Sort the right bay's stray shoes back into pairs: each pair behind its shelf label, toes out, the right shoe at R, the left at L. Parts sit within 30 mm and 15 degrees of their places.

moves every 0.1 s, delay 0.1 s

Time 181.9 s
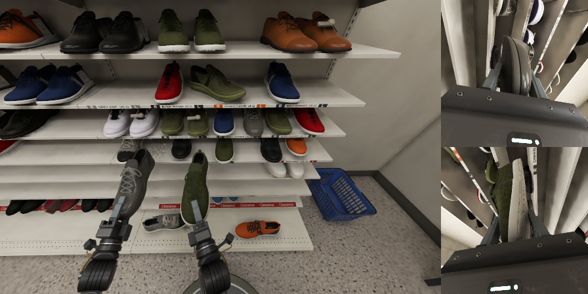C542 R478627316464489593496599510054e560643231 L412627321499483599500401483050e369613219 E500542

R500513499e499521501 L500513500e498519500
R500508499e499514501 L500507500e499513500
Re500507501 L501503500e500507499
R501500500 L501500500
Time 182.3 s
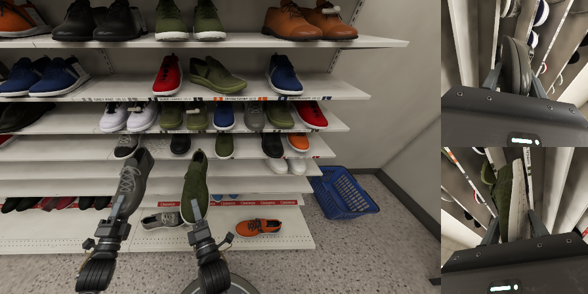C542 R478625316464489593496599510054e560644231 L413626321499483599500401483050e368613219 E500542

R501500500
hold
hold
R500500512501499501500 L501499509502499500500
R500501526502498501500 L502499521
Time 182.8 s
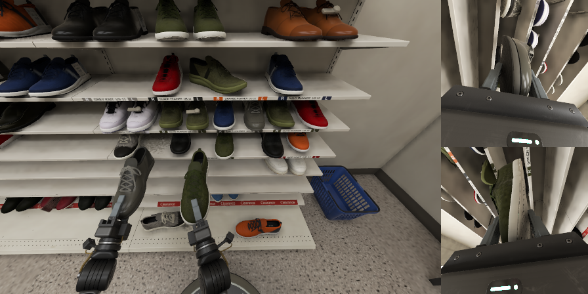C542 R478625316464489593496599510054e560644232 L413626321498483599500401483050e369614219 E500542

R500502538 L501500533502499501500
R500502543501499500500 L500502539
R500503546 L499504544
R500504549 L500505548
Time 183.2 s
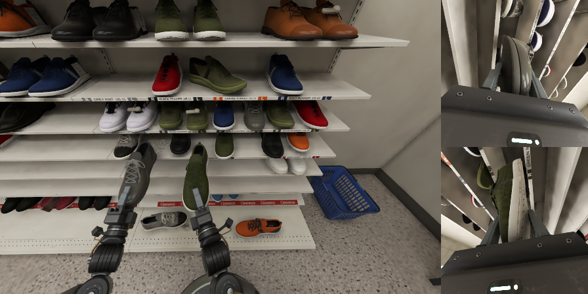C542 R477626330462488592495599511054e560644243 L413627333497483598501402483050e372618227 E500542

R500506554 L500505553
R500506557 L499503555e512508540
R500504561 L499501557
R500502561 L499499556
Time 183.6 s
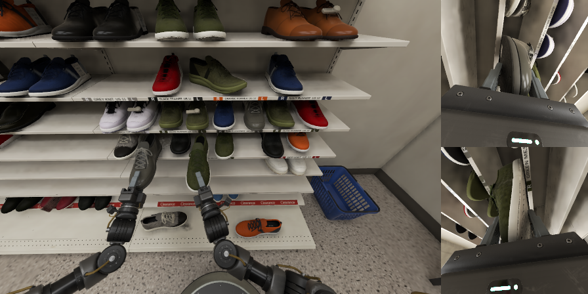C542 R477628355462488592495599511054e557640262 L412629357497483598501402483050e378623246 E500542

R500500557 L499499551
R500500550 L499498544
R500500539 L500499534
R500500528499500500540 L500499524500500500540
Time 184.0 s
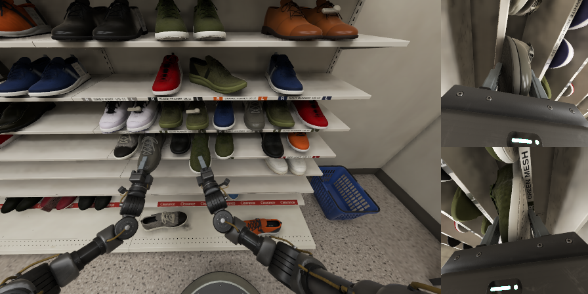C542 R476629375462488592495599511054e553635274 L412630376497482598501402482050e383624257 E500542

R501500514499500500540 L500499512500500500540
R501500505500500500540 L500500504500500500540
R500501500501500500540 L500500500501500500540
L501503500500500500540
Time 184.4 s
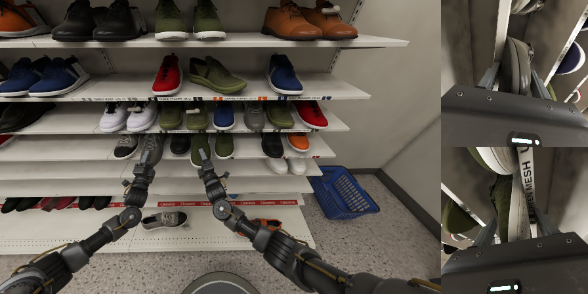C542 R476629383462489592495599510084e551632279 L412629383497483598500402483065e385624262 E500542

L500502501500500500529
hold
L500499499
R500500502 L500500501
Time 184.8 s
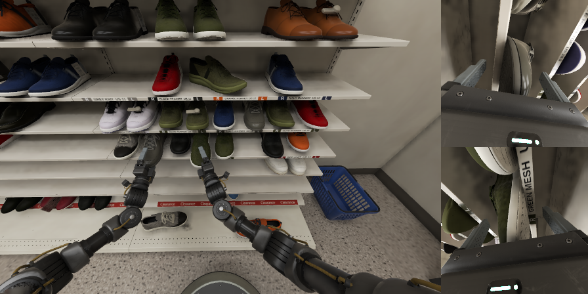C542 R476629383462488592495599511109e550632279 L412629383498483598501401483110e385624262 E500542

R500500511498500500500 L500499510497500500500
R500499522496500499500 L500498520494500500500
R500498531494500498500 L499497529492500500500
R500498535494500497500 L500497532490500500500
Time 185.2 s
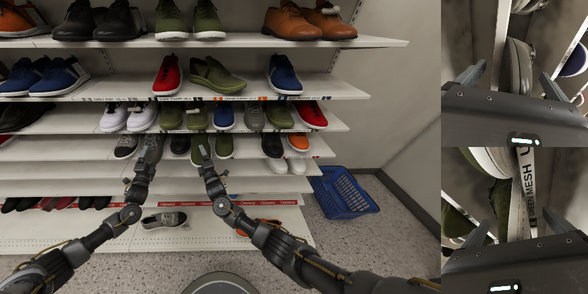C542 R476629388462490592496600509109e549630282 L412629387498487599500401487110e385623265 E500542

R500498533494500498500 L500496531491500500500
R500500524495500498500 L500498522493500500500
R504500503 L500499502495500500500
R509499481 L500499480
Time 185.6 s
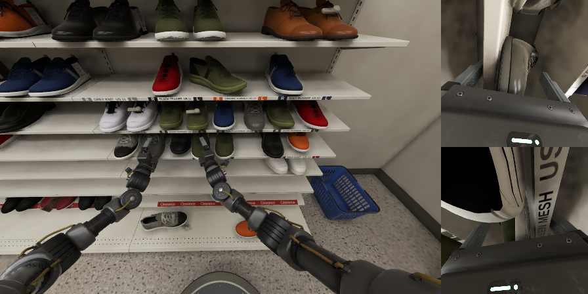C542 R476628400462499592499600501109e546623291 L412628398497498600500400498110e386619273 E500542

R516500461e531523476 L501500458e481500471
R521499449 L502499446e479500462
R523500444 L502500443e480500460
R522500446 L501500447501500499500e484499463
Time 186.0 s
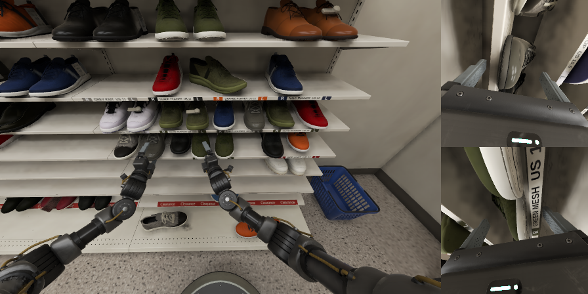C542 R482628387462500592499600500109e557631283 L412628384497501600500400501110e379619263 E500542

R519499456500501503500 L498502460501500497500
R514498470499502507500 L495503476501500494500
R511496486498503515500 L488509488501499486500
R510493496496504523500 L481514495501499477500
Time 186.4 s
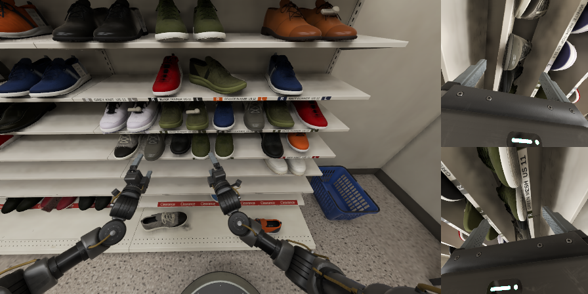C541 R490628369463499593495600499109e567638269 L411629368498501600496400500110e373618251 E500542

R510491500495506529500 L475518499501500471500
R512490501494507532500 L472520499501500467500
R512491501494507534500 L471521499501500466500
R513491501493507534500 L471521498501499465500
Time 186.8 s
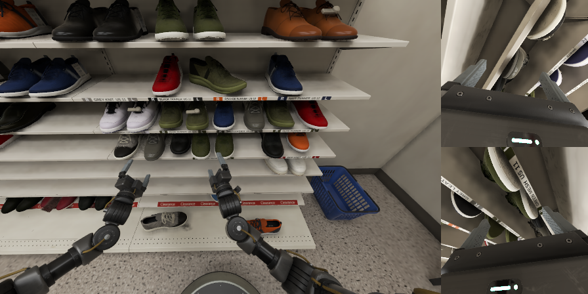C542 R494625368471494596458591494109e562640262 L402636366497500600459409499110e372618246 E500542

R512491500493507534500 L471521499501499465500
R512491500494507534500 L471521498501500465500
R512492500494507534500e481499493 L471521499501500465500e501502496
R512491501493507533500e492498505 L472521498501500465500
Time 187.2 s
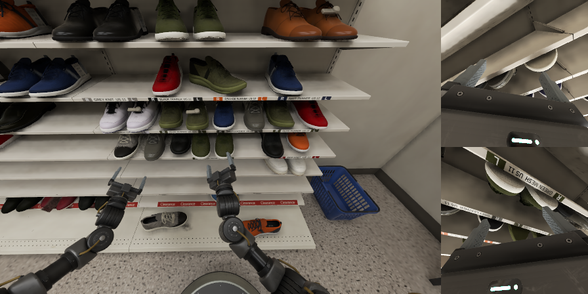C542 R499621368485492598420559492109e552641255 L390645366496500600420440497110e373619242 E500542

R512492501493506533500e498497513 L472520499501500466500
R511492500494506531500e500496515 L474519499500500468500
R509495500495505525500e501496514 L479515499500499475500
R506496500497504517500e501497512 L486511499500499483500
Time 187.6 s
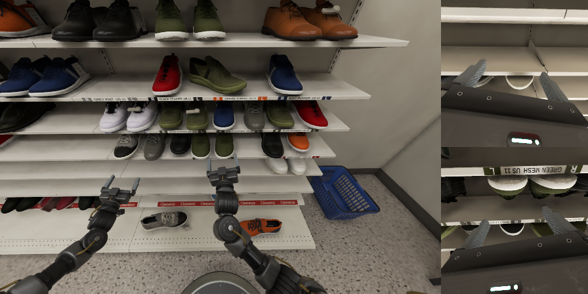C542 R504618368496497600401516496109e550640259 L379653365497500600401484497110e375621241 E500542

R503499500498502508500e501498507 L493506500500500492500
R501499500 L497501500500500497500
hold
R501500500500500500500
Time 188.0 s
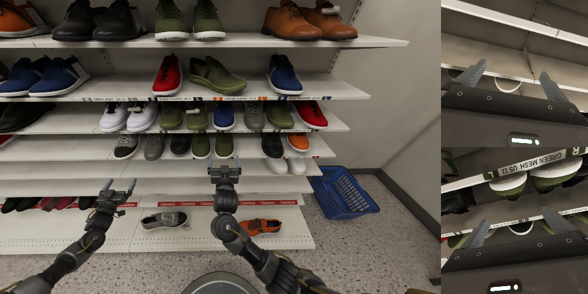C542 R506617368499500600400500499109e550639262 L375656365496500600400500496110e376622242 E500542

hold
R500500500
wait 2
L500500501
hold
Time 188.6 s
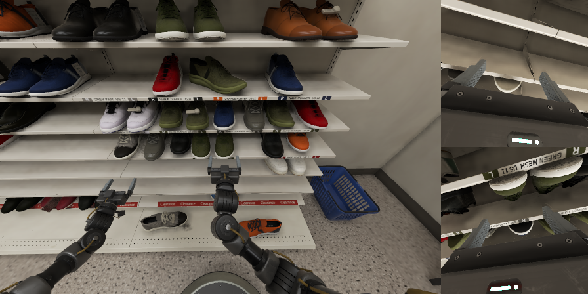C542 R506617368499501600400500499109e550639262 L375656365496500600400500496110e376622242 E500542

hold
L501500500
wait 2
R500498500 L500498500
R500493500e500493500 L500493500e501494500
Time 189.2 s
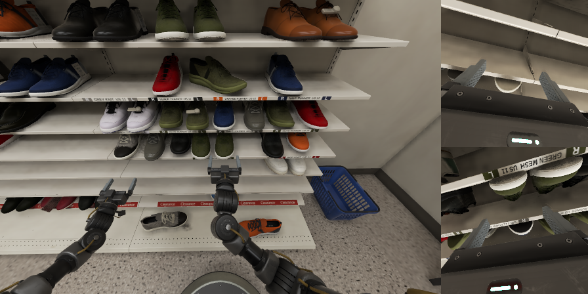C542 R506617368499501600400500499109e550639262 L375656365496500600400500496110e376622242 E500542

R500485500e500485500 L500485500e501485500
R501478500e500479500 L500477499e500478500
R501473500e499477501 L500472499e497475499
R500473500e498477501 L500473500e498476499
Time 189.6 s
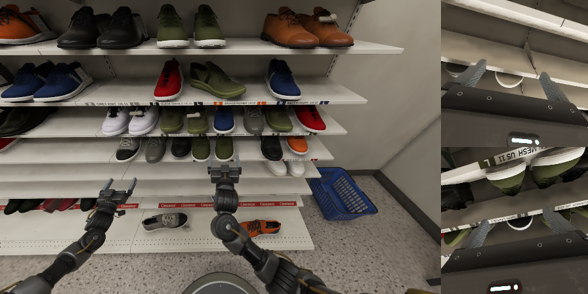C542 R506616369499500600400500499109e550639262 L375655365496500600400500496110e376622241 E500542

R500476500e499478500 L500477500e500478500
R500478500e500478500 L500478500e500479500
R500478500e500478500 L500477500e500478500
R500478500e500478500 L500477500e500478500
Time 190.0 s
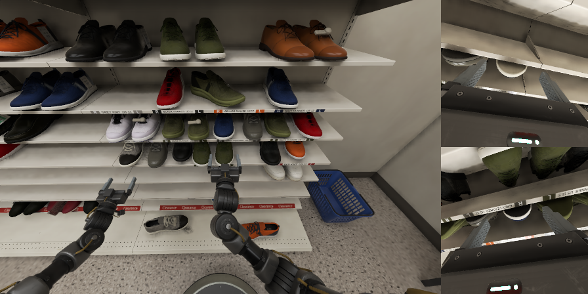C542 R506615369499500600400500499109e550640263 L375654365496500600400500496110e375623241 E500542

R500479500e500478499 L500479500e500479500
R500479500e500478500 L500479500e501479501
R500483499e502479499 L500483500e503480502
R500490499e502484498 L500489500e503486502
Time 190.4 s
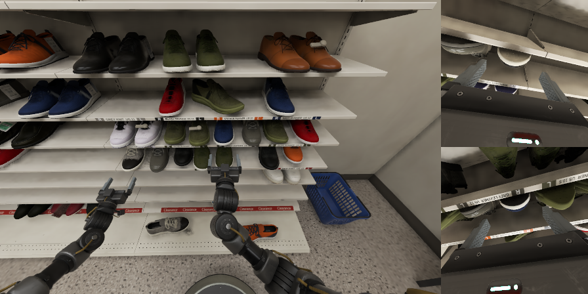C542 R506616369499500600400500499109e550639263 L375655365496500600400500496110e376622241 E500542

R501497500
hold
hold
hold
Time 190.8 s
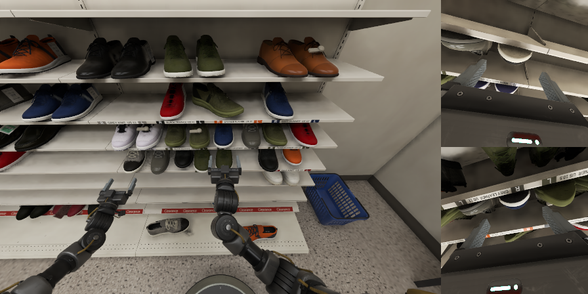C542 R506617368499501600400500499109e550639262 L375656365496500600400500496110e376622242 E500542

hold
R500499512 L500499509
R500499525 L499500519
R500499539501499500500 L499500530501500500500
R500500545 L499500534
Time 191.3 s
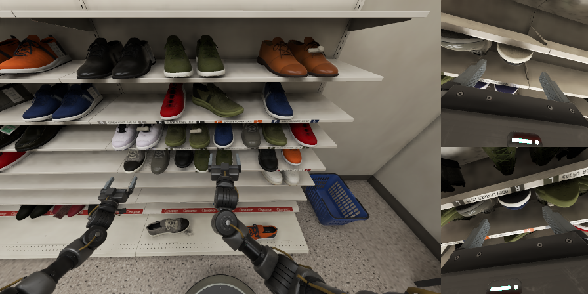C541 R506617374500500600400500500109e550638266 L374656369496500600400500496110e377623245 E500542

R501499544 L499499534
R500499538 L500499530
R499499530 L499500525
R499499524500499500460 L499499520500500500460
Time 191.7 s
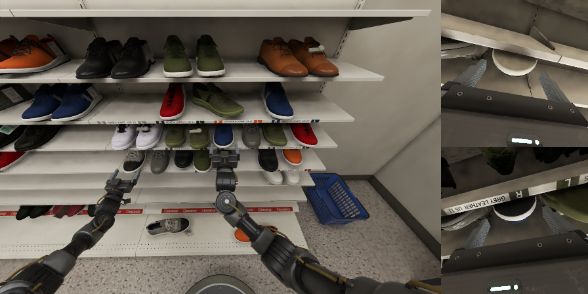C542 R506617392499499600400500499109e548631280 L374656383496499600400500496110e384624260 E500542

R500500514500499500460 L500500511500500500460
R500500505500500500460 L500499504499500500460
R501500499499500500460 L500499500
R500499499499500500460 L499498499500500500460
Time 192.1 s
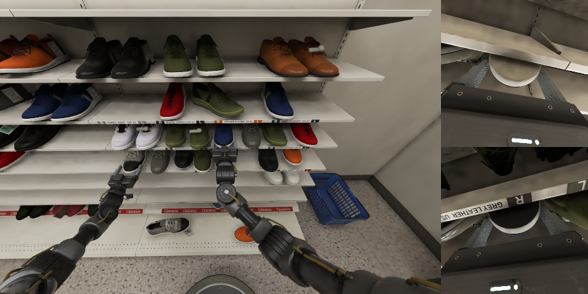C542 R505617397498499600400500498096e547629282 L374656387496500600400500496096e385623263 E500542

R500499499500500500490 L500499499501500500490
R500499497500500500490e503500501 L500499498500500500490
R501499486500500500490 L501499487500500500490
R501499474 L501499475
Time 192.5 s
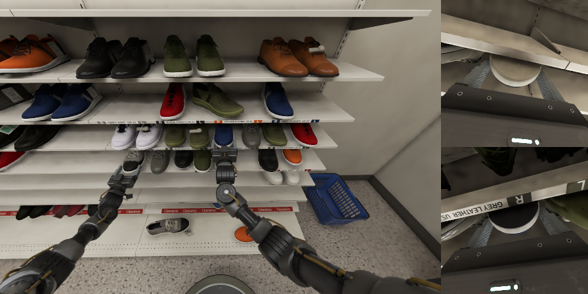C542 R506617396498500600400500498096e548630281 L374656387496500600400500496096e384623261 E500542

R501499468501500500500 L501499468
R500499471501500500514 L501498471501500500514
R500499483 L501499483
L501499494
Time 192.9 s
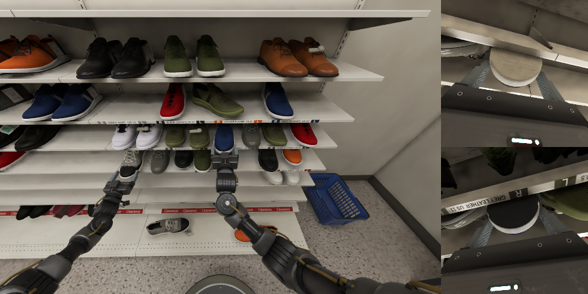C542 R506617386499500600400500499096e550634275 L374656377496500600400500496096e381624252 E500542

hold
R500501500500500499500 L500500500500500502500
R500500496500500492500 L500500497499500509500
R500499492500500482500 L500500493499500518500e491494498
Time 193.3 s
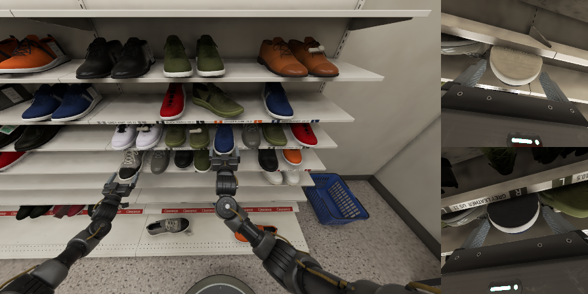C542 R506617384499500600400500499110e550634274 L374656375496499600400499496110e380624250 E500542

R501499491501500470500 L500500490499500529500
R501500491501500461500 L501500491499500539500
R501500495502501456500e513496511 L501500494500499544500
R500500498502501454500e512494515 L500500498500499546500
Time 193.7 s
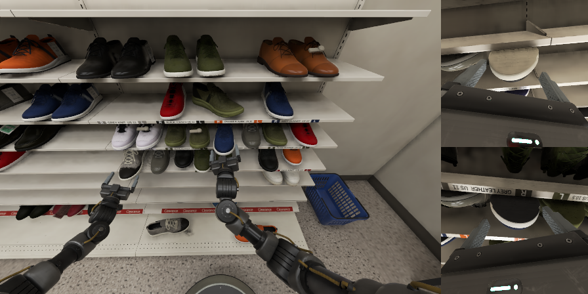C542 R506617381498499600407538499110e553635275 L374656372496500600408462496110e376621249 E500542

R500500501502501454500 L500500501500499546500
R500500501502501455500 L500500502501499545500
R500499502503501459500 L500500502501499542500
R500499505503501463486 L500499504501499537486
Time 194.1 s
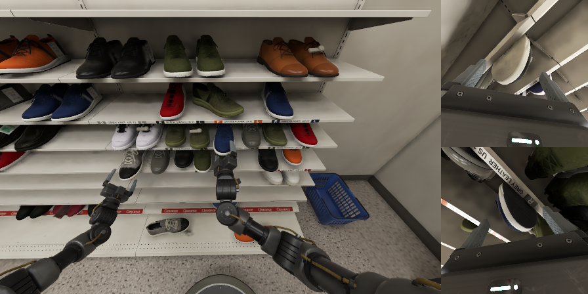C542 R506617381498497600450586502110e558632280 L374656371496497600450413495110e375619252 E500542

R501500513503502471500 L500499512501499528500
R500501521504502479478 L500500521502499521478
R499501524504501486500 L500501525503499514500
R499501521503500491460e499489516 L500501522503499509460
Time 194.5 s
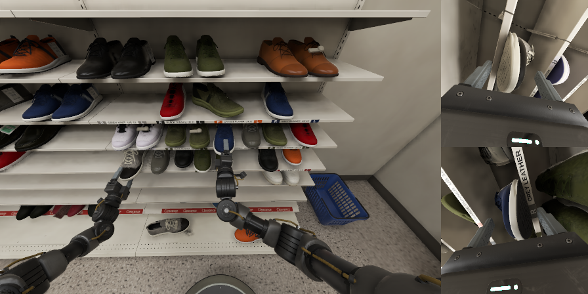C542 R506617386498492600491599507085e560629286 L374656376497493600492401493085e378619259 E500542

R500500512501500496460e501493510 L500500512501499505460
R501499504500500499460 L500499504500500502460
R500499500500500500460 L500500499500500500460
R500499500500500500490 L500499499500500500490
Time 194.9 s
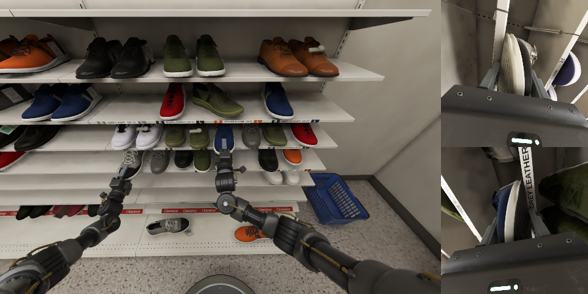C542 R506617391498490599499600510055e559626290 L374656382497491600501400491055e383621265 E500542

R500499500500500500490 L500499500500500500490
R501499499500500500490 L500499500500500500490
hold
hold
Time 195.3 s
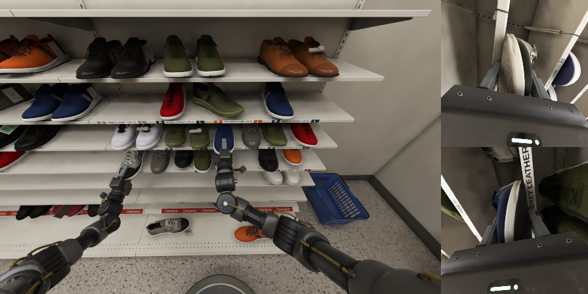C542 R506617391498490600499600510055e559626290 L374656382497491600501400491055e383621265 E500542

hold
R500499500
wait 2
R500498488 L500498487
R501496474 L501496472
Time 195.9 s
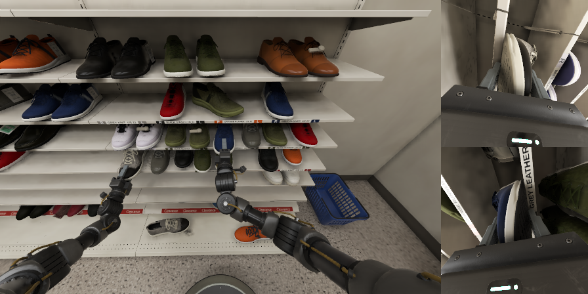C542 R506617391498490600499600510055e559626290 L374656382497491600501400491055e383621265 E500542

R500496457 L501496453
R500496445 L502496442e472489456
R501498439e503523457 L502497436e476488456
R501498437e497526443 L503498435e480488456
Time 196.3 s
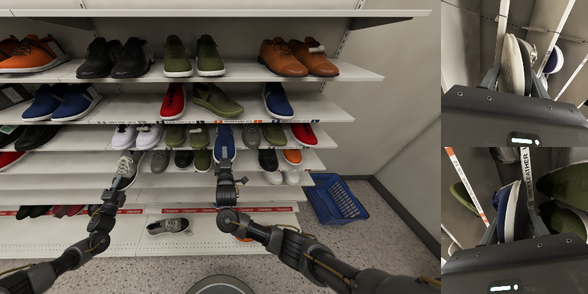C542 R506616373498492600500600508055e562632282 L375655362496492600501400492055e374618251 E500542

R501498437e493525434 L503498434e484488458
R501498436e494520437 L502496434
R501497436e495515435 L502493439
R501496437e497510437 L502489447
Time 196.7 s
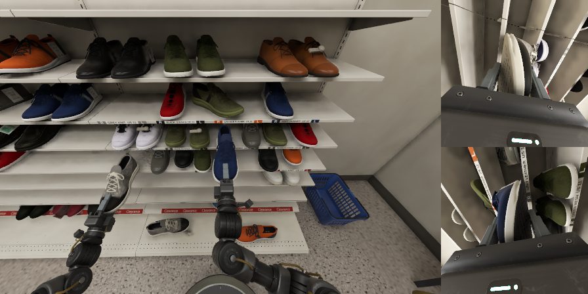C542 R507616344498491600500600509055e560643251 L376655332497492600500400492055e364610230 E500542

R501495442e500506445 L501477461
R503496450 L500463476e482472484
R509497467 L499447491e477463490
R519498482e518501476 L499438498502501500500
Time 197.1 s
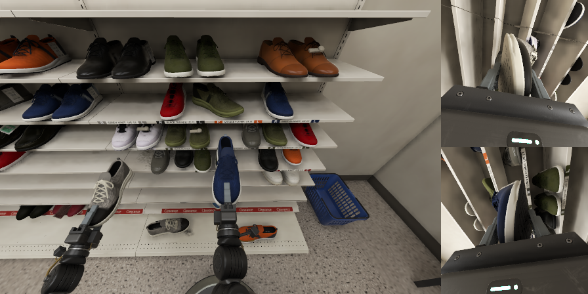C542 R508615325498491600500600509055e560644235 L376645321496493600500400493055e359602223 E500542

R535498493e531500479 L499433500e475451502
R549498498e546499487 L499437500e479453504
R559497500502500500500e558496496 L500449500503501500500e486462505
R562496501503501500500e564492500 L500465501e491475504
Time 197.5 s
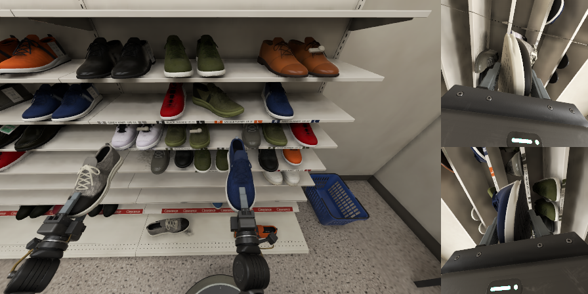C542 R523615322497491600500600509055e572644227 L375619320497493600500400493055e348582224 E500542

R564497501e568486500 L500481501e496488501
R563497500e569480500
R562497500e569474500
R563497501e570467500 L500499499
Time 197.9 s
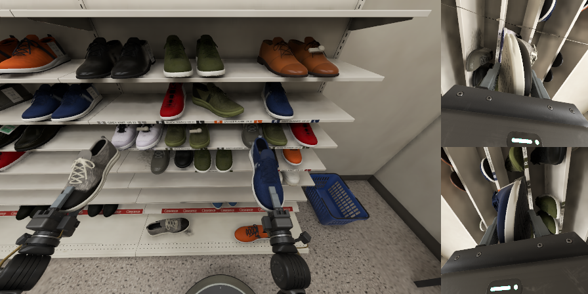C542 R552614322498490600500600510055e606636227 L375613321498491600500400491055e346574225 E500542

R564497501e570460500
R564497501 L500499499502500500500
R564497501
R562498501
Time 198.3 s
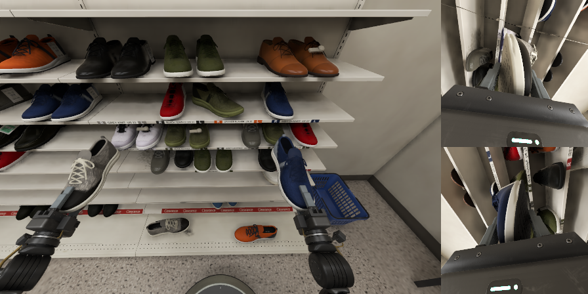C542 R575613323498490599499600510055e627623227 L375613320498491600500400491055e346575225 E500542

R561497501
R557497500
R545497500
R531498500
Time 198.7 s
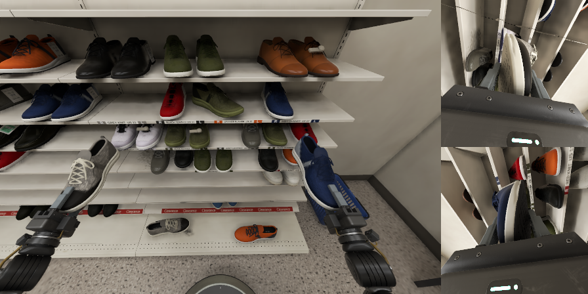C542 R599612323498490599500600510055e648599227 L375613320498491600500400491055e346575224 E500542

R516498500
hold
hold
hold
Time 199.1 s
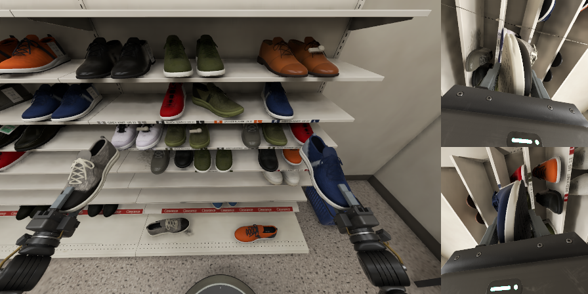C542 R605612324498490600500600510055e652591228 L375613320497491600500400491055e346575225 E500542

hold
hold
L500498499
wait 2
R500499500502499500500
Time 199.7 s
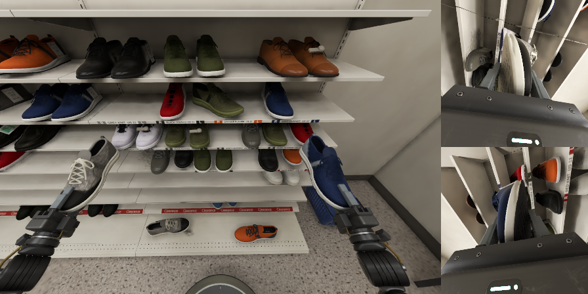C542 R605612324498490600500600510055e652591228 L375612320498491600500400491055e346575225 E500542

hold
hold
R500497499 L499497500
R500493499e501493503 L499492500e500493500
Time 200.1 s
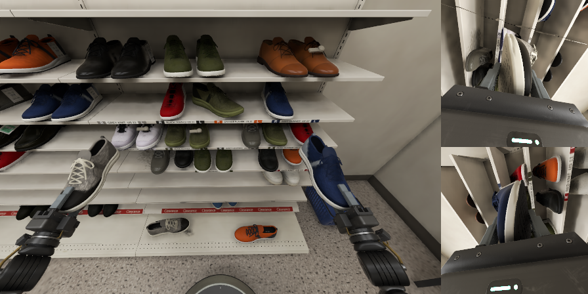C542 R605612324497490599500599510055e653591228 L375612320497491600500400491055e346574225 E500542

R500486500e501486504 L500486500e500486500
R500479500e500480502 L501479499e500481498
R500475499e500478499 L500475499e500477498
R500470499e501474499 L500470499e499472500
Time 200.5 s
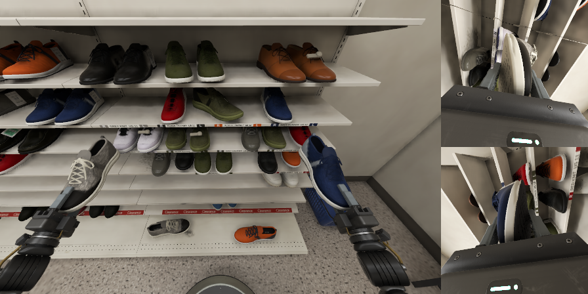C542 R605612324497490599500599510055e653591229 L375612320498491600500400491055e346575225 E500542

R500469500e501473500 L500469500e499471501
R501472500e501475500 L500472500e499474500
R501475500e500477500 L500475500e500477499
R500475499e500477499 L500475499e500478498
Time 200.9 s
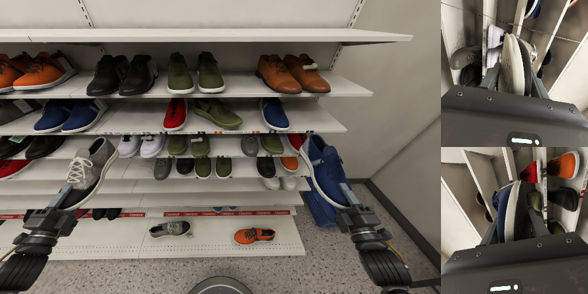C542 R605611324497490599500599510055e653589229 L375611320498491600500400491055e345572226 E500542

R500476499e499478499 L500476499502500500500e501478497
R500475500e499478499 L500476500e500478498
R500475500e500477500 L501475500e500477498
R500475500e500477500 L501474500e500476498
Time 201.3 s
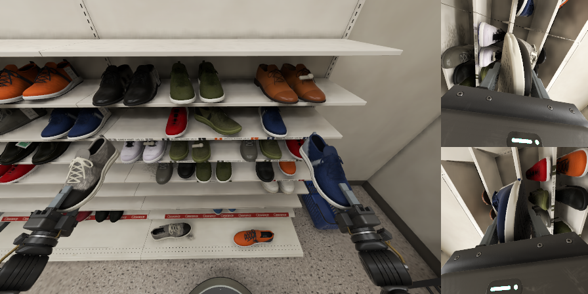C542 R605611324497490599500599510055e653589230 L375611320498491600500400491055e345573226 E500542

R500475499e500477499 L500474499e500476498
R500477499e499479499 L500477499e501479497
R500482499e498482499 L500482500e502484495
R500489500e498489499 L500489500e501492496
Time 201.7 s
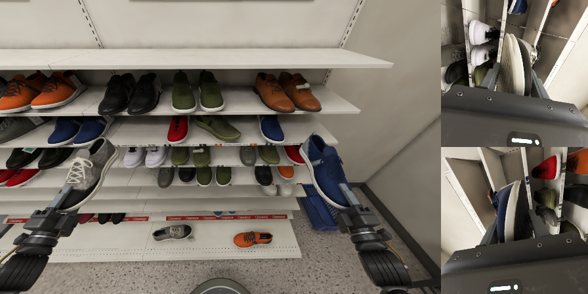C542 R605611324497490599500599510055e653591229 L375611320498491600500400491055e345574226 E500542

R500495500e499497499 Le501497497
hold
hold
hold
